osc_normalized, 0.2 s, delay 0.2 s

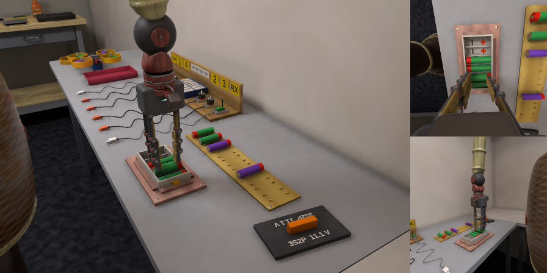R 449 -137 71, -1 0 -100, 98 -21 -1, 39. Camera 96 -689 463, 58 67 -47, 75 -66 -3

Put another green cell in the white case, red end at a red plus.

[-0.004, 0.004, -0.069, 0.000, 0.000, 0.000, 0.41]
